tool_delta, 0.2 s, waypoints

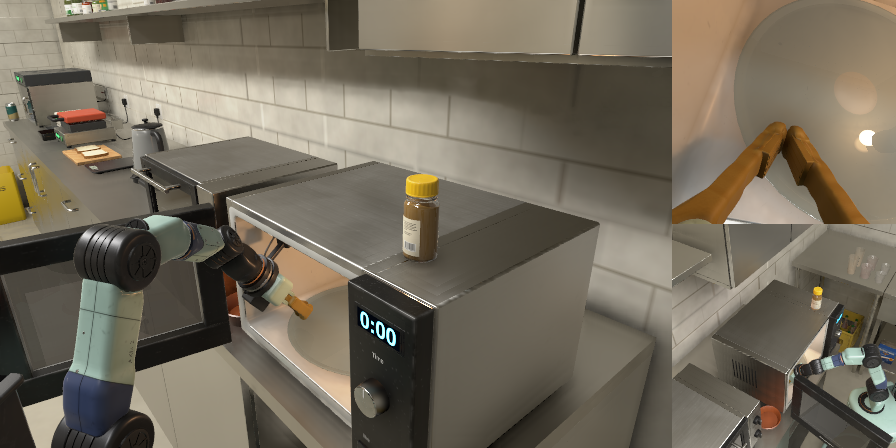R -78 485 789, 49 77 41, 62 2 -78, 0. Camera 1468, -1 37 93, 100 3 0

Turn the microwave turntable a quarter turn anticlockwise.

R499497510501504497501
